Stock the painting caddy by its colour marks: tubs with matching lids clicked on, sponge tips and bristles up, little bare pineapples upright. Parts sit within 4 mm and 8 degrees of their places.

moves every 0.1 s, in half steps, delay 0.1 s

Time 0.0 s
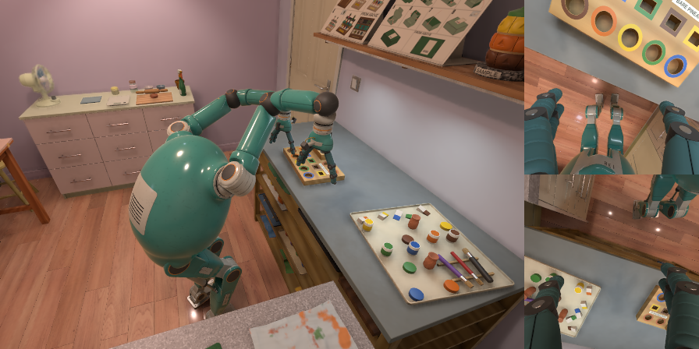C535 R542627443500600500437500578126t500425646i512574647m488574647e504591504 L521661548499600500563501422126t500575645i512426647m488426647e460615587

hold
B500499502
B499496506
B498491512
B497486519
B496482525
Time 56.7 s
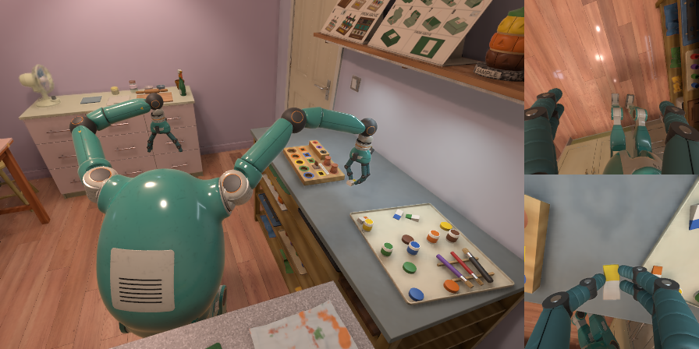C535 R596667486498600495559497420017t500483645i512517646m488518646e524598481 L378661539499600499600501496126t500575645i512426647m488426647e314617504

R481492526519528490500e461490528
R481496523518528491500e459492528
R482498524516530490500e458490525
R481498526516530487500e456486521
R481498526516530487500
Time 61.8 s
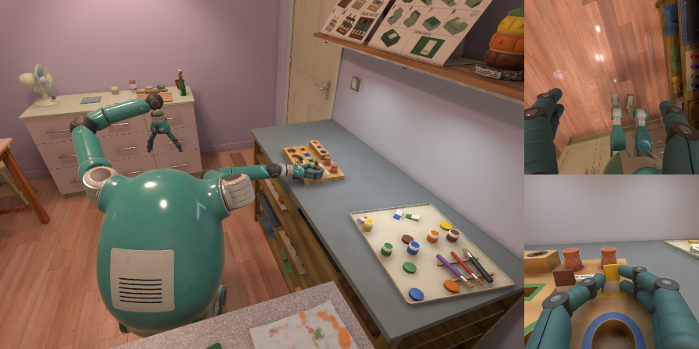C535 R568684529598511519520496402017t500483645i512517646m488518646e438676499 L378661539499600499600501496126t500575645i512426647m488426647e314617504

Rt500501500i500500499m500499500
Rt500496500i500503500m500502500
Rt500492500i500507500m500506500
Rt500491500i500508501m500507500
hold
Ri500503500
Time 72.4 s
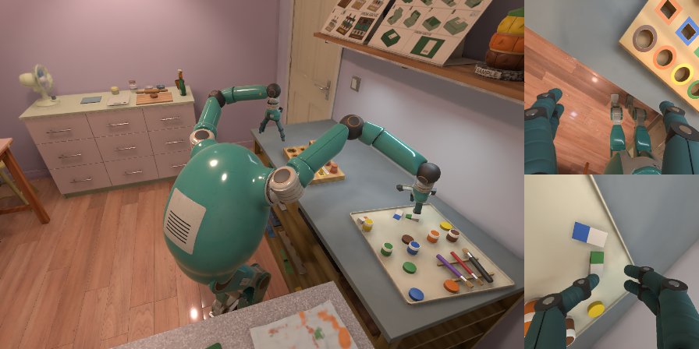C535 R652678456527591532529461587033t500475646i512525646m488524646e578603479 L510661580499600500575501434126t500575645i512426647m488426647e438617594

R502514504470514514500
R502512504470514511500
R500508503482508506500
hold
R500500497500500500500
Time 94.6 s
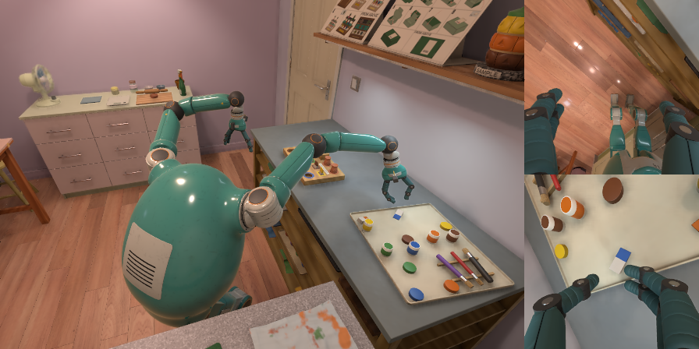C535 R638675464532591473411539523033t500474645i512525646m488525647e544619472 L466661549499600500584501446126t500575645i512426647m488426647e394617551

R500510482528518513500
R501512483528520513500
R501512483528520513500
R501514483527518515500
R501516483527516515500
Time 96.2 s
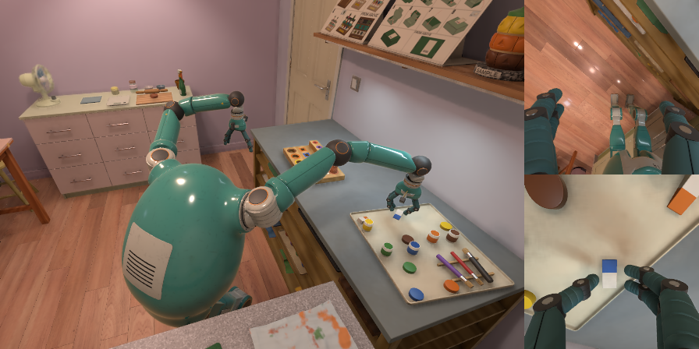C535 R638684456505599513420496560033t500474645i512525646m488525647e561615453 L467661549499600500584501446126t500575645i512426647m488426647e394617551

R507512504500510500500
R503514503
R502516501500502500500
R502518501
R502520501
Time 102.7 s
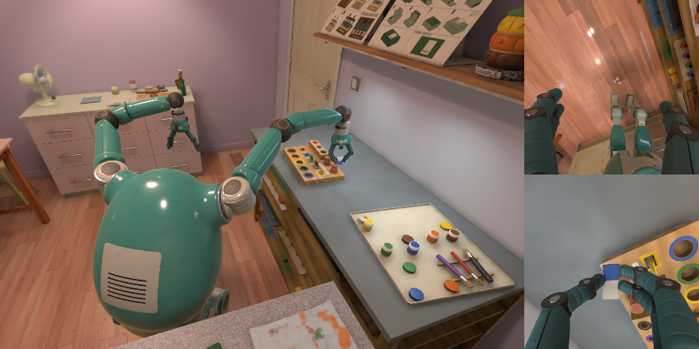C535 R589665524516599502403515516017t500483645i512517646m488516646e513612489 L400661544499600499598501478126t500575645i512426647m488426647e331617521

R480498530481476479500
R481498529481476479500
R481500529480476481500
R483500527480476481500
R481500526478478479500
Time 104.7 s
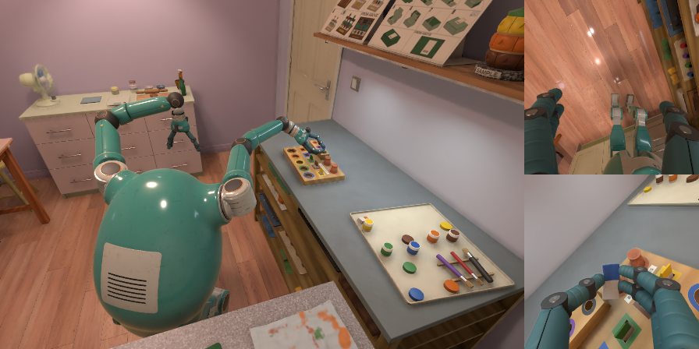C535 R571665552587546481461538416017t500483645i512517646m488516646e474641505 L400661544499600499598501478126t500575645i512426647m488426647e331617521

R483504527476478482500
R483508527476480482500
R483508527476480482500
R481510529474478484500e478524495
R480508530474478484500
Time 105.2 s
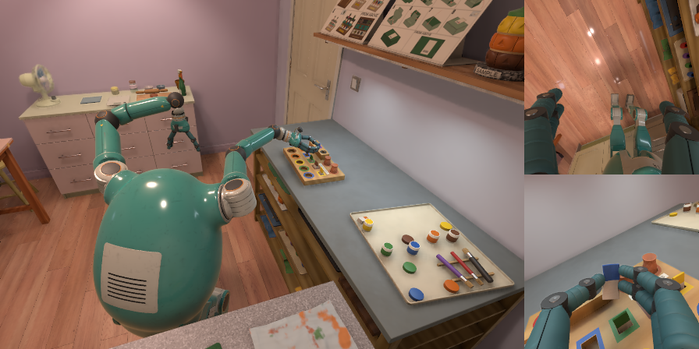C535 R567666560596527491485521403017t500483645i512517646m488516646e467650504 L400661544499600499598501478126t500575645i512426647m488426647e331617521

R479510532474478484500
R477514533474476484500
R476516535475476487500
R476518538476476488500
R476526538476476491500
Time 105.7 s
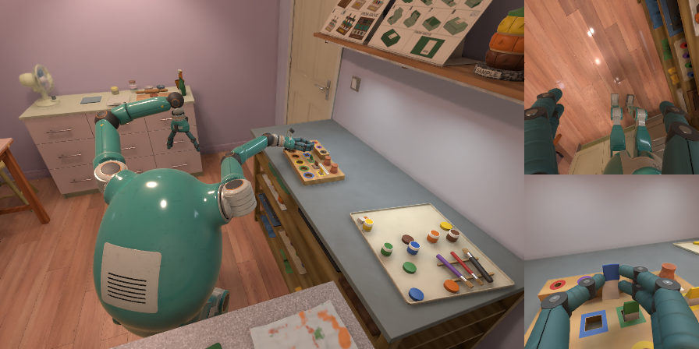C535 R561669569599513507508497400017t500483645i512517646m488516646e462657502 L400661544499600499598501478126t500575645i512426647m488426647e331617521

R478532536476476491500
R484534526481482495500
R493528512487488497500
R496518505493494499500
hold
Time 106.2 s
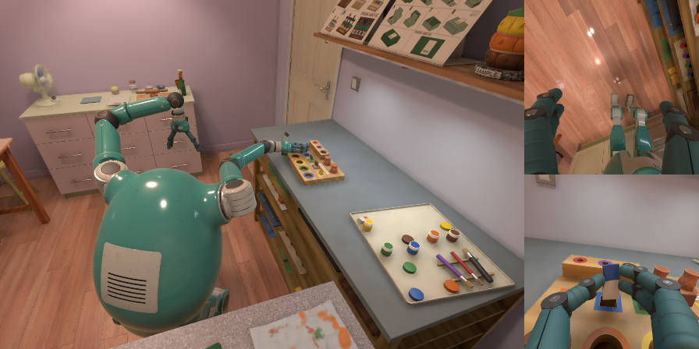C535 R556677576597510522524479405017t500483645i512517646m488516646e460663501 L400661544499600499598501478126t500575645i512426647m488426647e331617521

R500500500
R501500498500500500500
hold
R500500500
R499502502502504501500
R497508500504508501500
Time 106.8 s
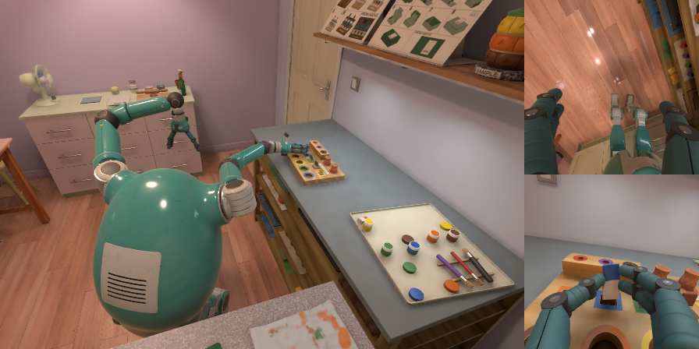C535 R556677576597510522524479405017t500483645i512517646m488516646e460663500 L400661544499600499598501478126t500575645i512426647m488426647e331617521

R501514498504506498500
R508516499
R512512502
R509510505
R505508504504502501500
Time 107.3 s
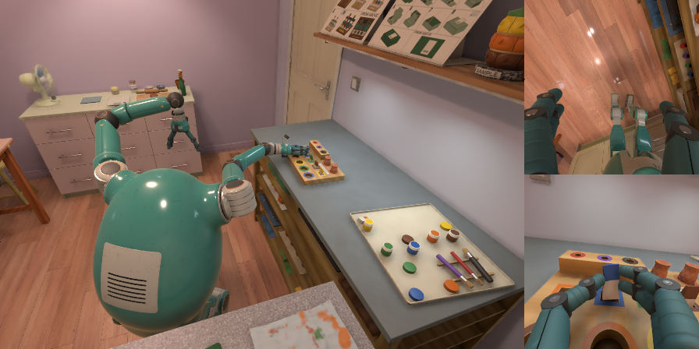C535 R557680576598509519520481404017t500483645i512517646m488516646e464665501 L400661544499600499598501478126t500575645i512426647m488426647e331617521

R500506500510500503500
R500506497516500506500
R499508494519500505500
R501510496516500503500
R501510496513500503500
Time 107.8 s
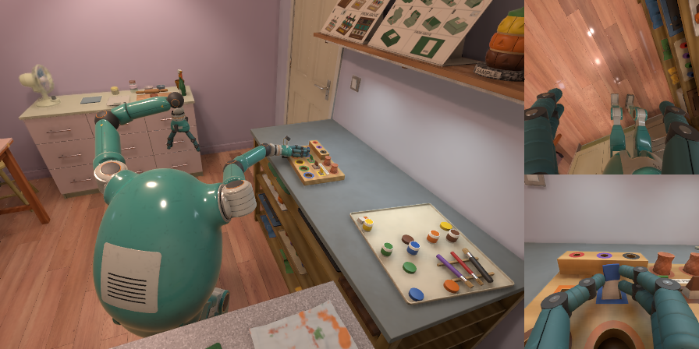C535 R558682576598510519520492402017t500483645i512517646m488516646e464666500 L400661544499600499598501478126t500575645i512426647m488426647e331617521

R498506496
R495502496
R494500498
hold
R500500500
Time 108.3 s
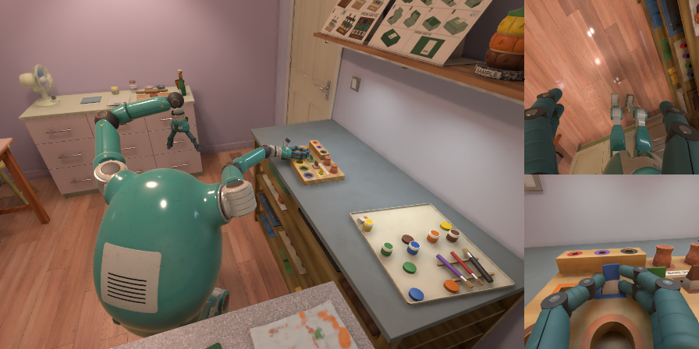C535 R557684575597511520520498402017t500483645i512517646m488516646e462668500 L400661544499600499598501478126t500575645i512426647m488426647e331617521

hold
hold
Rt500500501i500501500m500501500
Rt500496500i500504500m500504500
Rt500493500i500507500m500508500
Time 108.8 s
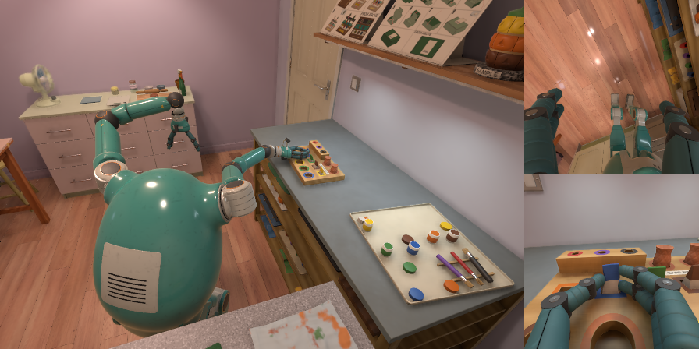C535 R557684575597511520520498402017t500482645i512518646m488516646e463668500 L400661544499600499598501478126t500575645i512426647m488426647e331617521

Rt500492500m500508500
hold
Ri500502500
R490494497
R474486494t500501500
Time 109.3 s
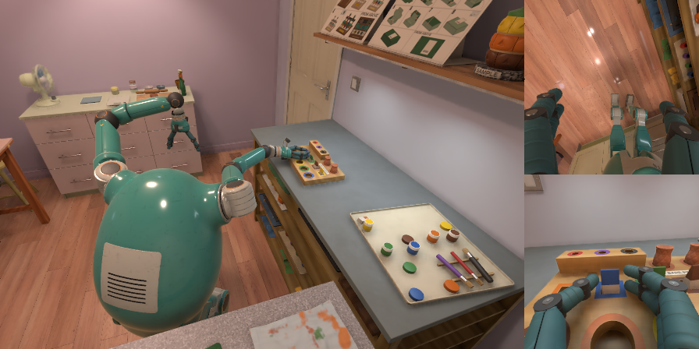C535 R557684575597511520520498402033t500474645i512524646m488525646e463668500 L400661544499600499598501478126t500575645i512426647m488426647e331617521

R475470477498506499500t500501500m500499500
R490454450491516498500
R508454428486524498500
R522464417480528502500
R531474416476528504500e489470504
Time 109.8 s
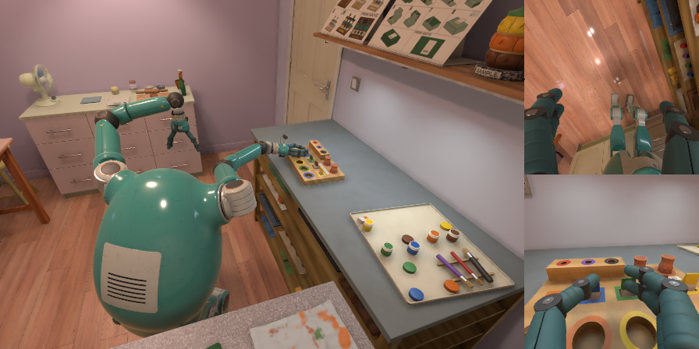C535 R554675565599511509510492401033t500475645i512525646m488525646e453664499 L400661544499600499598501478126t500575645i512426647m488426647e331617521

R532480418475528508500e498466509
R531486422475526511500e505466509
R533488426474524512500
R532490430474522515500
R531492432476520519500
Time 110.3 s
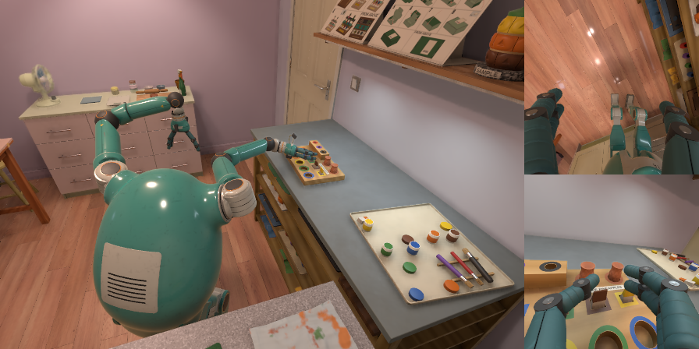C535 R563670542597517482488469406033t500475645i512525646m488524646e452655500 L400661544499600499598501478126t500575645i512426647m488426647e331617521

R531492432478518521500
R531494435478518523500
R531496437480518525500
R530496439483516527500
R530496439483514530500
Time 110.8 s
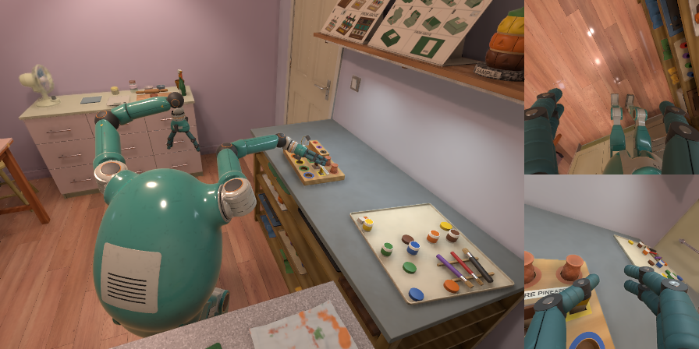C535 R571669523587530460481446418033t500475645i512525646m488524646e459645503 L400661544499600499598501478126t500575645i512426647m488426647e331617521

R530496439484512531500
R530498439489510532500
R530498442493510533500
R529498443495510535500
R529500446499508536500
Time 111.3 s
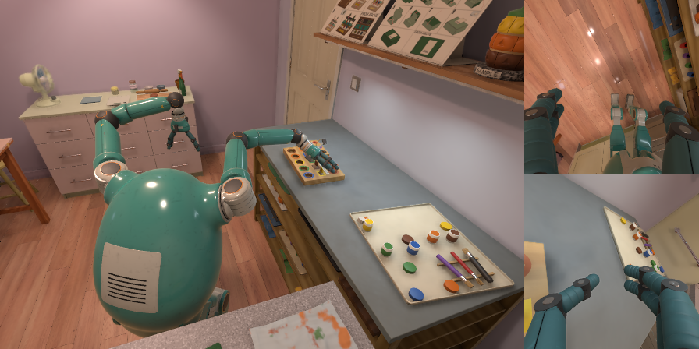C535 R579668506570548446491432427033t500475645i512525646m488524646e471632504 L400661544499600499598501478126t500575645i512426647m488426647e331617521

R529500446502506535500e565434484
R529500446505506535500
R528502448507504535500
R527502449512504533500
R527502449514502533500
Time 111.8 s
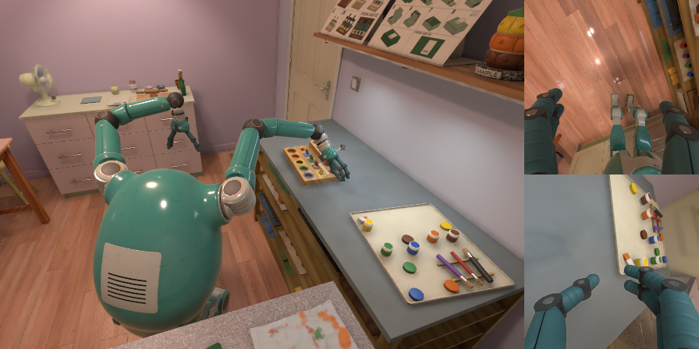C535 R586669491546569444510433426033t500475645i512525646m488524646e489615500 L400661544499600499598501478126t500575645i512426647m488426647e331617521

R527502449517502533500
R525504451520502532500
R525506451521500531500
R527508449524498528500
R526510446525498526500e566476443
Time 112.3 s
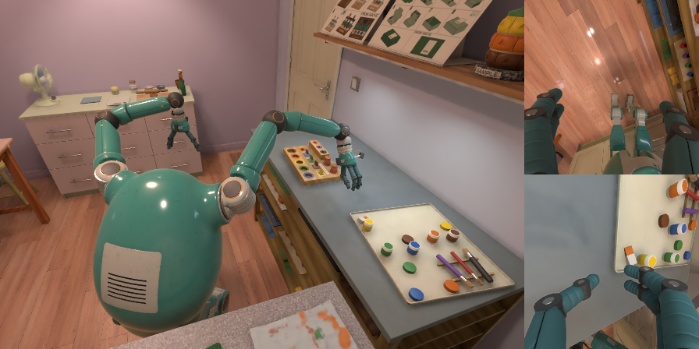C535 R592671477521588457526453416033t500475645i512525646m488524646e509602487 L400661544499600499598501478126t500575645i512426647m488426647e331617521

R529514443526498525500e566488443
R531518440525496523500e567498441
R532526436526494522500e569504435
R535536433526492522500
R529542446522492518500
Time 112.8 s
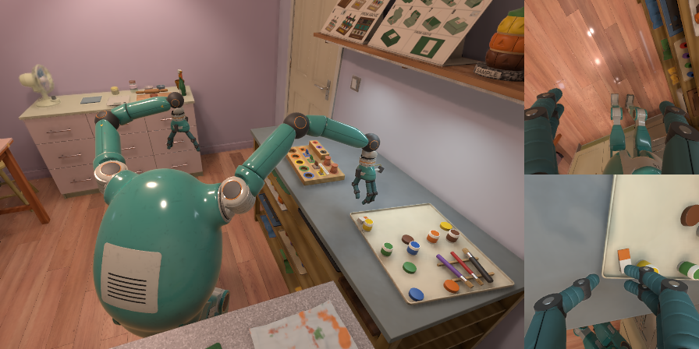C535 R599675463502597478536479409033t500475645i512525646m488524646e527599470 L400661544499600499598501478126t500575645i512426647m488426647e331617521

R517542467513492513500
R507528485505494507500
R503512497
R500502500500498500500
hold
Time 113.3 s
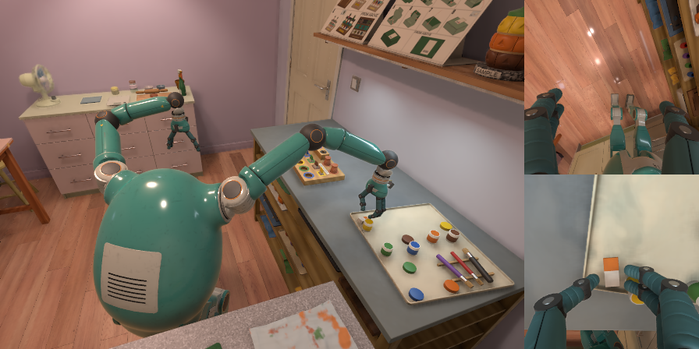C535 R604685453490599491544496410033t500475645i512525646m488524646e538604459 L400661544499600499598501478126t500575645i512426647m488426647e331617521

hold
R503508503
R508520506499500502500
R509526505
R506526502
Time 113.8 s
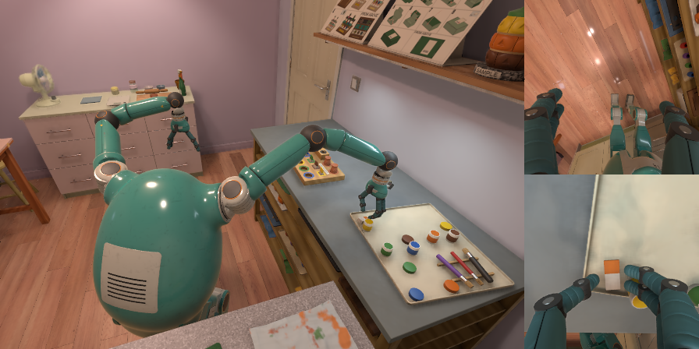C535 R604686454490599491544496411033t500475645i512525646m488524646e539606459 L400661544499600499598501478126t500575645i512426647m488426647e331617521

R502522501
R500520500
R500516500
hold
Rt500499500
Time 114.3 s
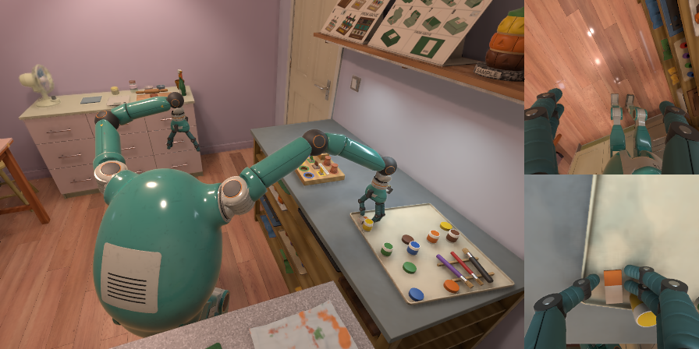C535 R605692454490599490545496411032t500475645i512525646m488524646e541609460 L400661544499600499598501478126t500575645i512426647m488426647e331617521

hold
Rt500498501
R495502496
R488498493i500499501
R487498494
hold
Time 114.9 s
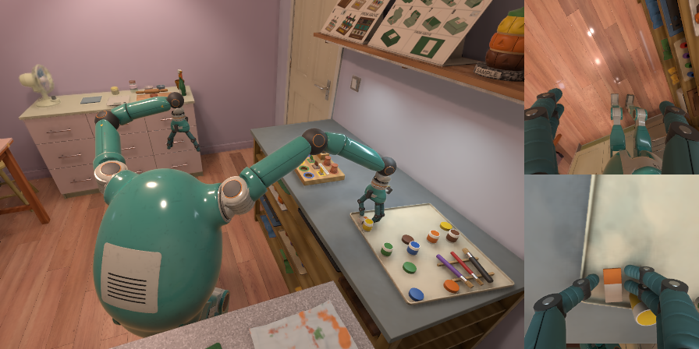C535 R605692454490599491545496411033t500474645i512525646m488524646e540608460 L400661544499600499598501478126t500575645i512426647m488426647e331617521

R498500499
Rt500502500i500498500
Rt500506500i500494500m500496501
Rm500496500
Rt500506499i500494499m500495500
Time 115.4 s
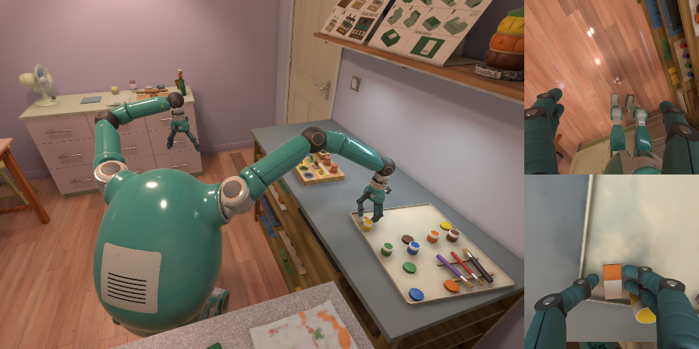C535 R603692453490599490544496411031t500475646i512522647m488524646e539607460 L400661544499600499598501478126t500575645i512426647m488426647e331617521

Rt500505500m500494500
Rt500503499m500498499
hold
Rt500502499i500497499m500499499
Ri500498500m500499500
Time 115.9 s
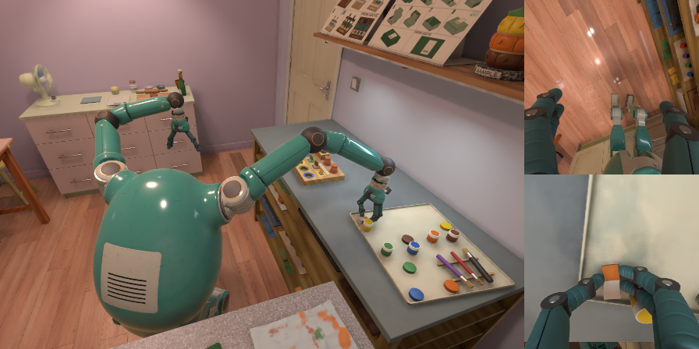C535 R603692453490599490544496411020t500481645i512517646m488519646e539607460 L400661544499600499598501478126t500575645i512426647m488426647e331617521

Ri500498500
hold
hold
R500494500
R500486500
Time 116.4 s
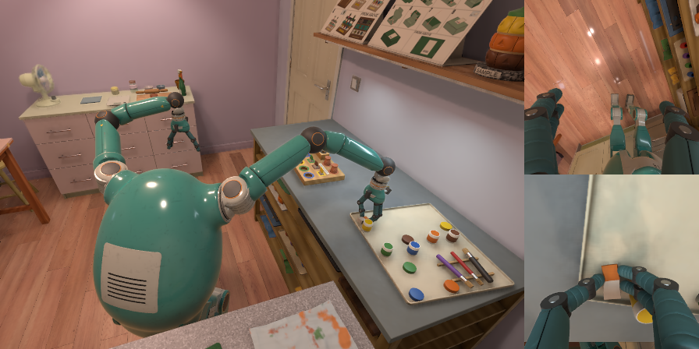C535 R603692453490599490544496411018t500482645i512516646m488519646e539607460 L400661544499600499598501478126t500575645i512426647m488426647e331617521

R500470500
R500452500
R500436500e487480503
R500424500e485480506
R500428500e489482501
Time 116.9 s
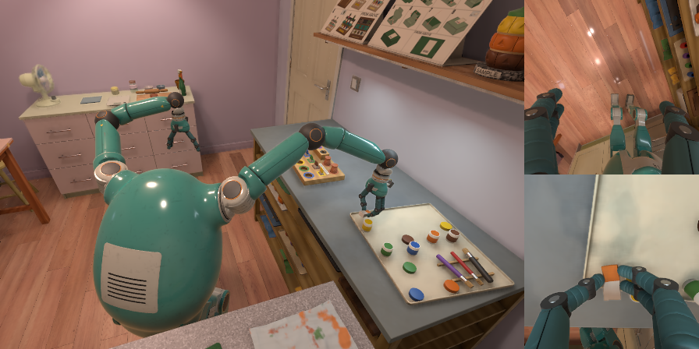C535 R603683453490599491545496411018t500482645i512516646m488519646e537603460 L400661544499600499598501478126t500575645i512426647m488426647e331617521

R500442500
R500466500
R500488500
hold
hold
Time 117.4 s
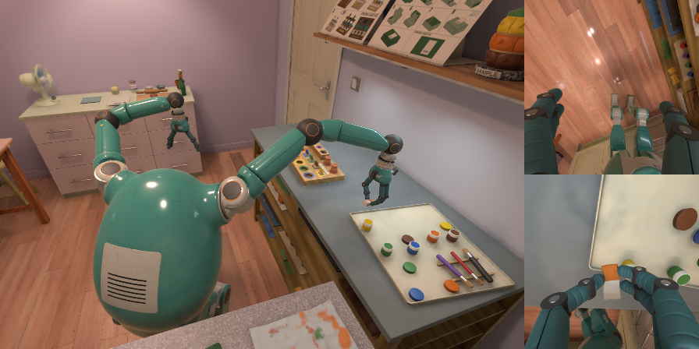C535 R603668453490599490544496411018t500482645i512516646m488518646e535599460 L400661543499600499598501478126t500575645i512426647m488426647e331617521

hold
hold
B501497506
B504491521
B508484539
B510480550
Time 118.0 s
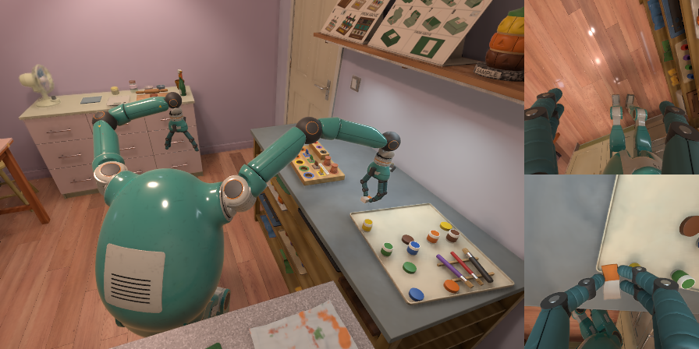C535 R604668461490599490548496412018t500482645i512516646m488519646e536599463 L397661543499600499598500483126t500575645i512426647m488426647e330617519

B510480550
B507484539
B504491520
hold
hold
